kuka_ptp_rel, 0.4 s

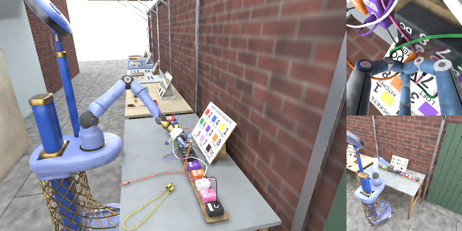R joints -39 55 -46 110 -139 12 83, 653 -93 936, 64 -49 -59, 39 87 -30, 0, tips 0 -8 133, 6 3 130, -6 7 134. Torso joints 576. Base. Camera 344 -1199 1618, 17 91 -38, 98 -19 -2

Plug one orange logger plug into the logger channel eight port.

PTP_REL {A1 0.68, A2 0.86, A3 1.00, A4 -0.36, A5 0.25, A6 0.79, A7 0.16}
